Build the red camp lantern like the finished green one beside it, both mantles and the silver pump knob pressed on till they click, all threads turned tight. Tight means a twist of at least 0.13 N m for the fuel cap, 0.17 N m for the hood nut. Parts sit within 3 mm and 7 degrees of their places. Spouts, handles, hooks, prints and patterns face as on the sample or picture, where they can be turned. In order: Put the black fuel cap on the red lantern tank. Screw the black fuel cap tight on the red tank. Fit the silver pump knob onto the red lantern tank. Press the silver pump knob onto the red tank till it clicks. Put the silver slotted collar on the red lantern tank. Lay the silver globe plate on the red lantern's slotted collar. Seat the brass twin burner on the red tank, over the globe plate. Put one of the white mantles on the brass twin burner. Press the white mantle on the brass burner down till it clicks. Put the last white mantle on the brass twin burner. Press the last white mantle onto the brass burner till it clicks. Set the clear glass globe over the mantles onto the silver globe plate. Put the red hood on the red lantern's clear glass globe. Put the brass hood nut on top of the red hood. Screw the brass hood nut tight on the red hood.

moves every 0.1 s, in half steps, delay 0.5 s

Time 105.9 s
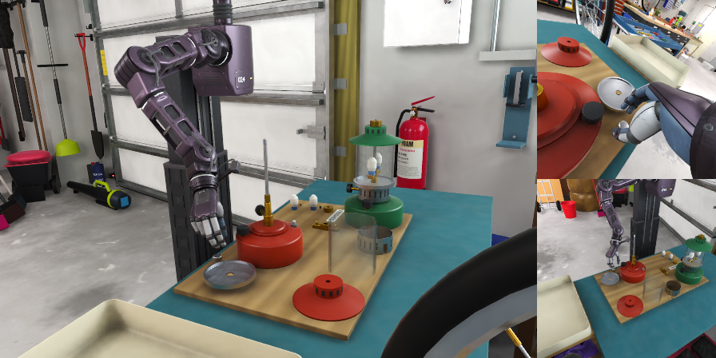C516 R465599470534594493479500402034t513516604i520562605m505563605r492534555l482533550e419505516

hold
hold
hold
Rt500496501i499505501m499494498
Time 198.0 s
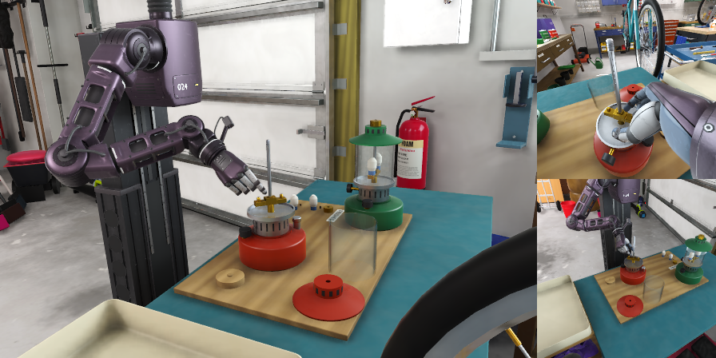C516 R489572484561575526538502407021t513516605i513563605m505537563r492534556l482533550e390551474

R506524585493462507500e529514507
R506524585493462507500e533516512
R506524583493464507500e536516511
R504522574493464507500
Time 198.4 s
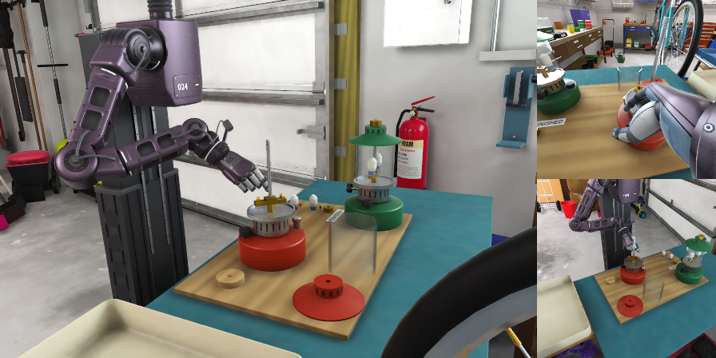C516 R490578505546580539563501423021t513516605i513563605m505537563r492534556l482533550e394554477

R503518562488464507500
R509514549488464507500
R521512538486464507500
R531510532484464506500
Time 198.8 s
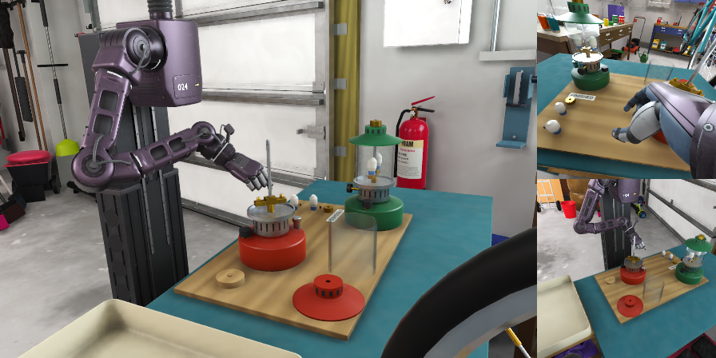C516 R491582520533583544579501439021t513516605i513563605m505537563r492534556l482533550e401557479

R539512535485466505500
R543512540485466505500
R545512541484466502500
R545512541484464502500
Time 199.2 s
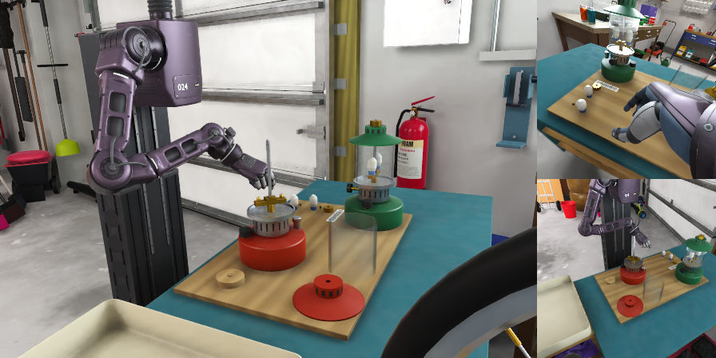C516 R492586530518588543592501461021t513516605i513563605m505537563r492534556l482533550e410558480

R545514544484464502500
R545512544484464499500e577484514
R547512545485466497500
R540512541487470498500
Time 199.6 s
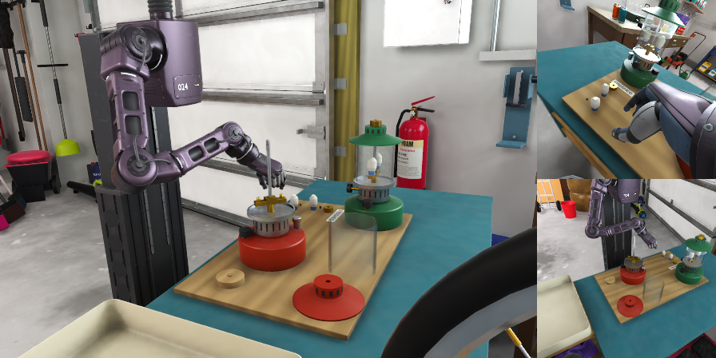C516 R501589538504594535599500487021t513516605i513563605m505537563r492534556l482533550e424558481

R531508532491478499500
R519504522494486498500
R510502511497492498500
R504502505498496499500
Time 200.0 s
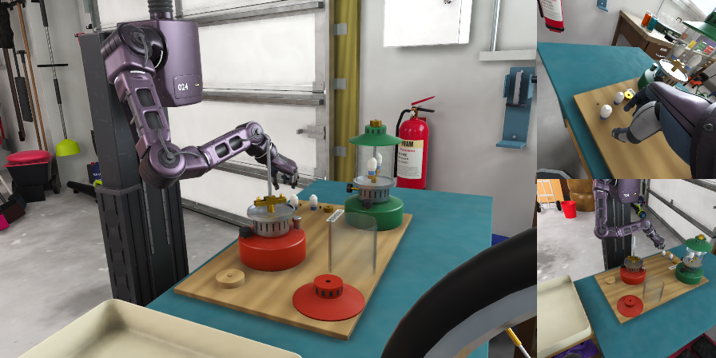C516 R509591546498597526600500509021t513516605i513563605m505537563r492534556l482533550e440555484

hold
hold
hold
R499510504
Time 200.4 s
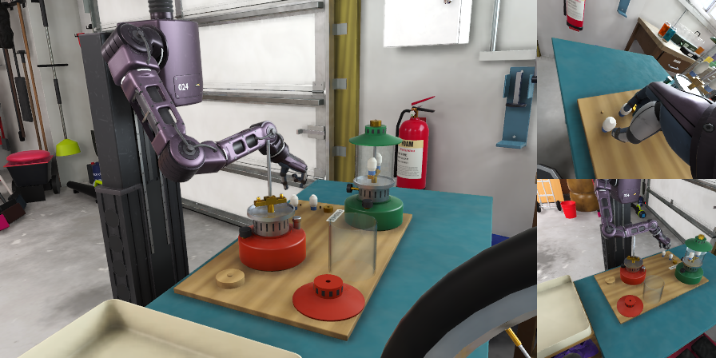C516 R514593550496598520598500521021t513516605i513563605m505537563r492534556l482533550e447554487

R499522504
R498532506
R498536506
R498536506
R498534506
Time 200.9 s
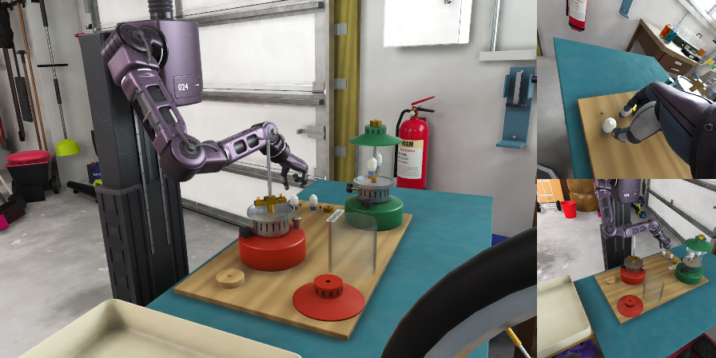C516 R514594550495598520598500521021t513516605i513563605m505537563r492534556l482533550e447554487

R498534506
R498534506
R499532504
R499526504
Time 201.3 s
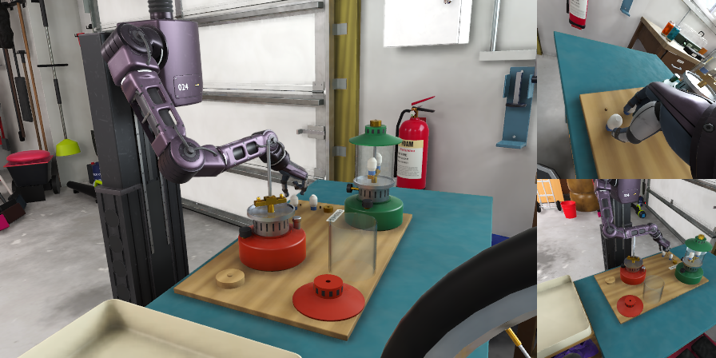C516 R514600551495598520598500521021t513516605i513563605m505537563r492534556l482533550e445556489

R499516504
hold
hold
hold
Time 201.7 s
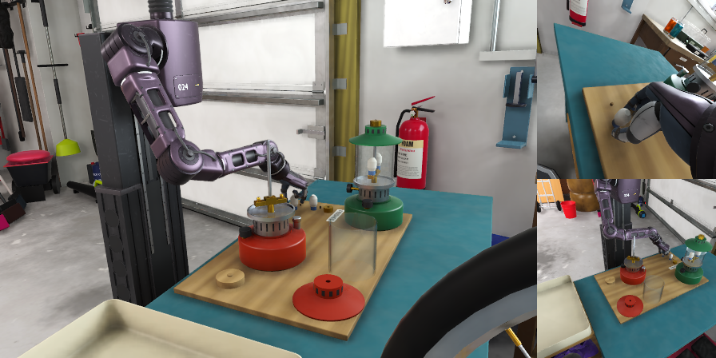C516 R514607552495598520598500521021t513516605i513563605m505537563r492534556l482533550e444557492

hold
hold
Rt500507500i500496500
hold
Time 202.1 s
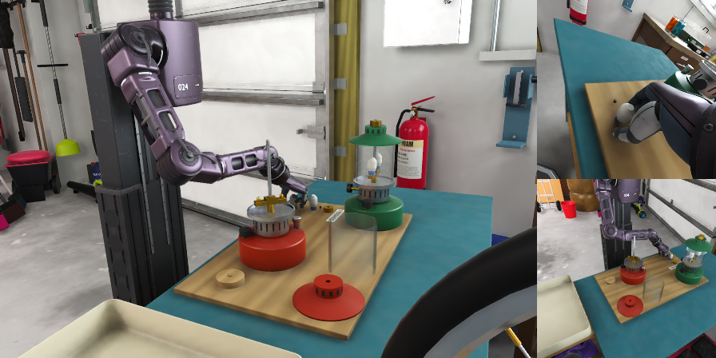C516 R514609552496598520598500521021t513516605i513563605m505537563r492534556l482533550e444558493

Ri500496500
Rt500505500i500496500
Rt500504500i500496500
Rt500504500i500496500
Rt500505500i500496500
